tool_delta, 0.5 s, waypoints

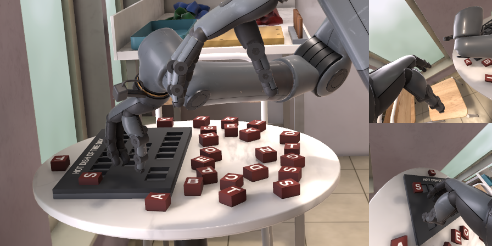R -119 362 1023, 0 100 0, -63 0 78, 42, tips 17 17 123, 26 76 125, 6 76 125, -13 40 66. L 41 184 773, 0 100 0, 100 0 0, 96, tips 17 13 122, 29 -106 123, 6 -107 125, -18 -107 121. Base. Camera 419, -2 28 96, 100 6 0

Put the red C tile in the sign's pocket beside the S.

R437440499499500388499t500500500i500500500m500500500r500500500 L500500500500500500500 B500500500
